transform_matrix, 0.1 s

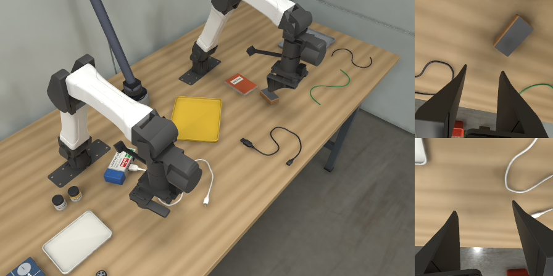R 376 -295 116, -4 -1 -100, -16 99 0, 75. L 399 275 109, 2 1 -100, -4 100 1, 46. Camera 793 -588 865, -41 53 -74, 79 62 0
right matrix: -0.987 -0.158 -0.039 0.376 -0.158 0.987 -0.010 -0.295 0.040 -0.004 -0.999 0.116; gripper: 0.075
left matrix: -0.999 -0.037 0.025 0.399 -0.036 0.999 0.012 0.275 -0.025 0.011 -1.000 0.109; gripper: 0.046

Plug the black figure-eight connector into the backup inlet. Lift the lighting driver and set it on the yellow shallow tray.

right matrix: -0.928 -0.371 -0.038 0.354 -0.371 0.929 -0.012 -0.290 0.040 0.004 -0.999 0.115
left matrix: -1.000 -0.020 0.015 0.400 -0.020 1.000 0.012 0.251 -0.015 0.012 -1.000 0.101
